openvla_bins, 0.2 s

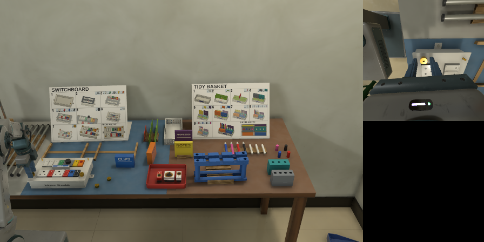R -680 232 1505, 3 84 54, -7 -54 84, 32. Base. Camera 1064, -2 -84 -54

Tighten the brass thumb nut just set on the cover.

128 129 129 126 51 79 75 128 128 128
